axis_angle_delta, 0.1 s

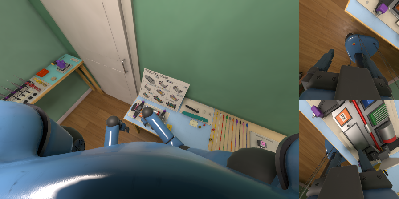R 346 50 890, 0 0 -100, 70 -72 0, 56. L 255 250 904, 0 0 -100, 0 -100 0, 94. Base. Camera 96 7 1727, 49 5 -87, 11 -99 0

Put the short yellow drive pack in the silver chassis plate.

right position: -4.7 -3.8 -0.2; rotation: 0.00 0.02 -1.00 14.4; gripper: 6.1
left position: 0.0 0.0 0.0
base: 0.0 0.0 0.0
